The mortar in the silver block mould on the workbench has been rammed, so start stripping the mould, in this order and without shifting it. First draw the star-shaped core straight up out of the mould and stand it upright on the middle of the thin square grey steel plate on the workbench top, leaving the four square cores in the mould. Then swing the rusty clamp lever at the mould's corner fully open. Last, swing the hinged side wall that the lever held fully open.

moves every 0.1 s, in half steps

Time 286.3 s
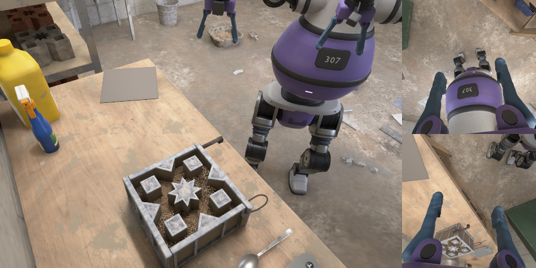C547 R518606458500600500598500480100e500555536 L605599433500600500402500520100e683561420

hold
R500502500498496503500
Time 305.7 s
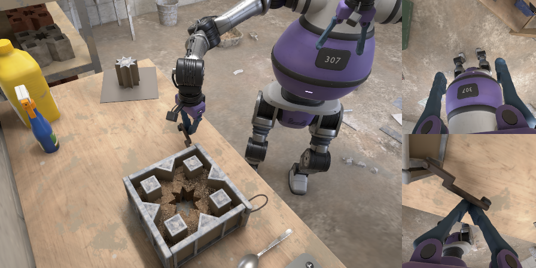C547 R497653399500600500435500576000e508613477 L606599433500600500402500520100e683561420

hold
R494500501
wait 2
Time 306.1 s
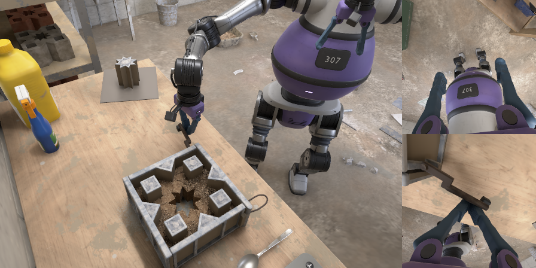C547 R497653399500600500435500576000e508613477 L606599433500600500402500520100e683561420

R500486500
R506468502
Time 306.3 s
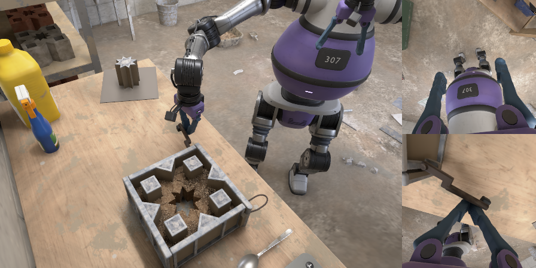C547 R497653399500600501435500576000e508612477 L605599433500600500402500520100e683561420

R504440500
R502418497497500501500
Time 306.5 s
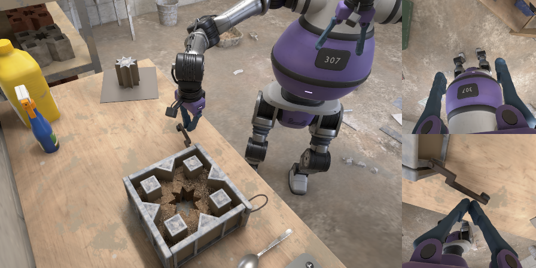C547 R498650399500600500435500576000e507610477 L605599433500600500402500520100e683561420

R503432476491498504500
R506452449484498506500
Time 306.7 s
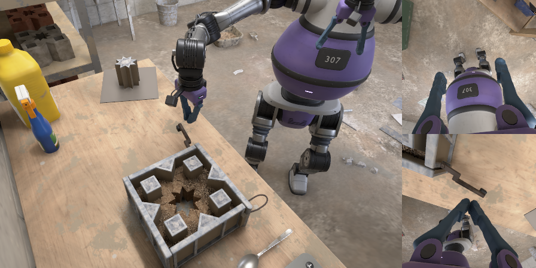C547 R498639397499600497435502576000e508607475 L606599433500600500402500520100e683561420

R507476429477498509500
R510492417471496512500
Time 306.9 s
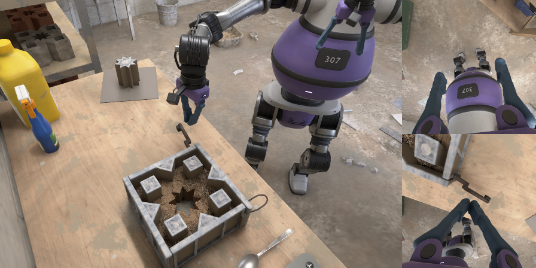C547 R499636389496599489434506575000e510606472 L605599433500600500402500520100e683561420

R511500412466496512500
R510502409466498512500e519502477
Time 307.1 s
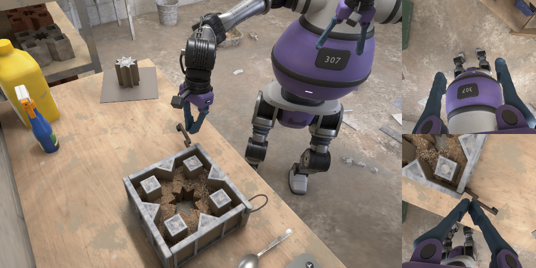C547 R500636380492597477433512573000e512606469 L606599433500600500402500520100e683561420

R509504408466500512500e521502478
R510502409465500511500
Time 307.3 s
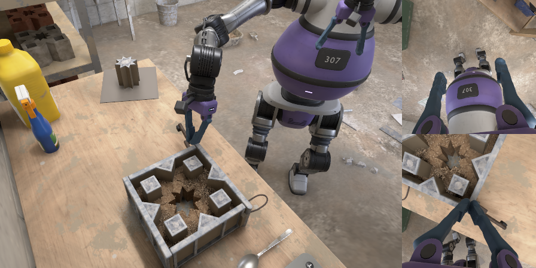C547 R501636370487593466432517571000e515606466 L605599433500600500402500520100e683561420

R512502410466500509500
R510502409466502509500
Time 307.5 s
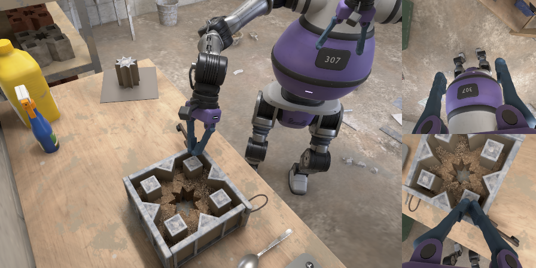C547 R502636360485588454431524569000e518607463 L605599433500600500402500520100e683561420

R509500418469502508500
R508500432473502509500
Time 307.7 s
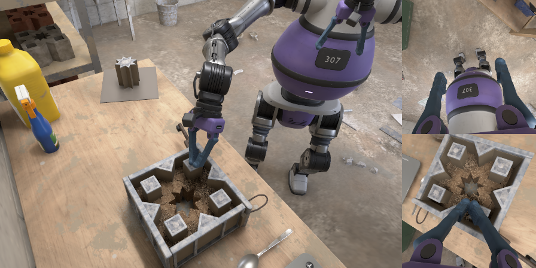C547 R503636351481581445431529566000e522607460 L605599433500600500402500520100e683561420

R505500451480504506500
R504502467486502503500
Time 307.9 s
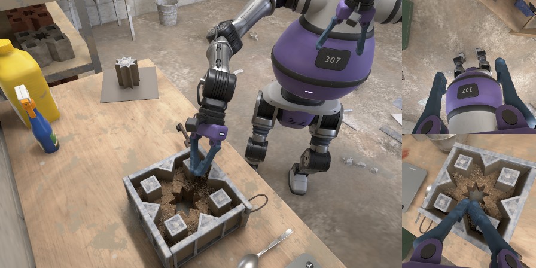C547 R503636346479577440431532565000e525607457 L605599433500600500402500520100e683561420

R501502484
R502500494497500501500
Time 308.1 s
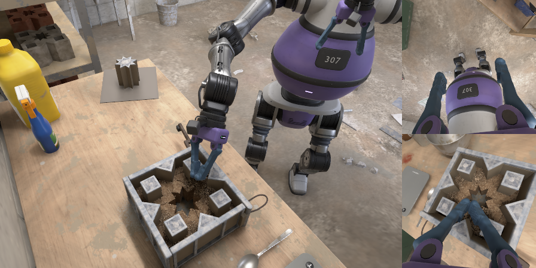C547 R504636343478575437431534564000e526607457 L605599433500600500402500520100e683561420

R500500500
R500502500
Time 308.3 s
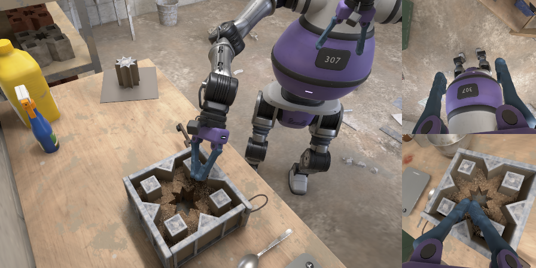C547 R504636343478575437431534564000e526607457 L605599433500600500402500520100e683561420

hold
hold
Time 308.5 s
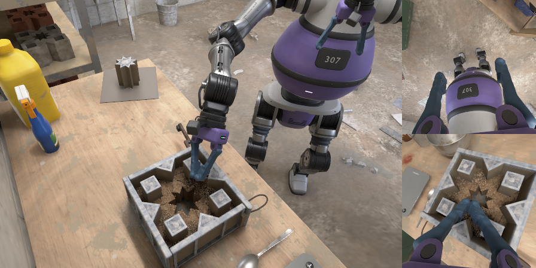C547 R504636343478575437431534564000e526607457 L605599433500600500402500520100e683561420

hold
R500514500
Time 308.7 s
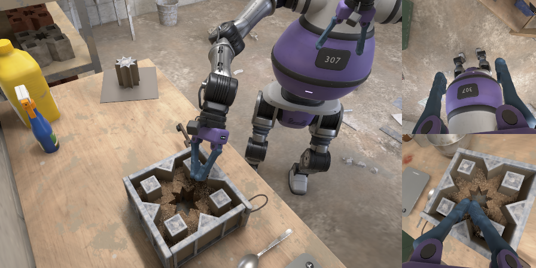C547 R504637343478574437431534564000e526607457 L605599433500600500402500520100e683561420

R500528500
R500538500
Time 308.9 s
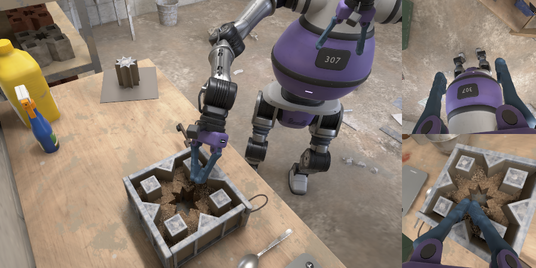C547 R504639343478575437431534564000e526608457 L606599433500600500402500520100e683561420

R500536500
R504532505
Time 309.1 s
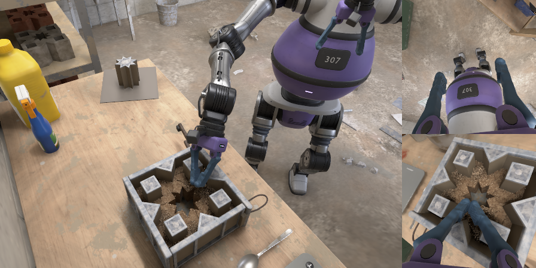C547 R504644343478575437431534564000e526610457 L605599433500600500402500520100e683561420

R509524508
R516512512
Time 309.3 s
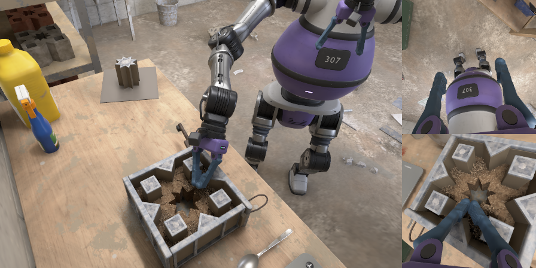C547 R505647344478575437431534564000e526612458 L605599433500600500402500520100e683561420

R522504514
R525500516
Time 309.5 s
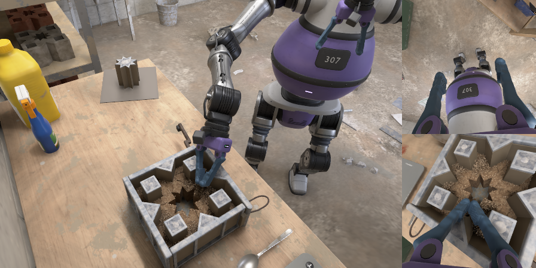C547 R507647346478574437431534564000e524614460 L605599433500600500402500520100e683561420

R527502517
R528502515500500500500
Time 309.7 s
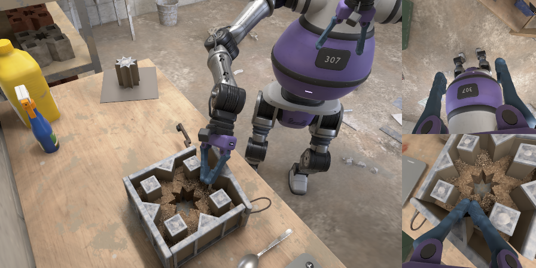C547 R510647347478574437431534564000e523616462 L605599433500600500402500520100e683561420

R525500516
R528500520
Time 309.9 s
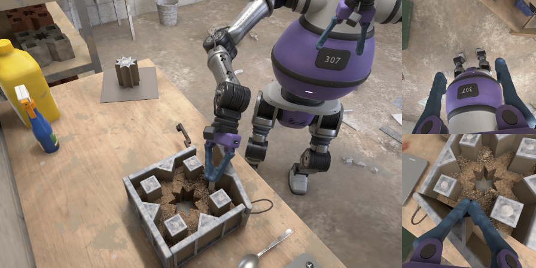C547 R513647349478574437431534564000e522617463 L605599433500600500402500520100e683561420

R534500524
R543502532
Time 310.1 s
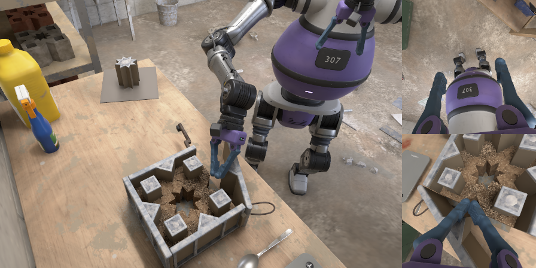C547 R518647353478574437431534564000e520619465 L606599433500600500402500520100e683561420

R552502538
R556502538
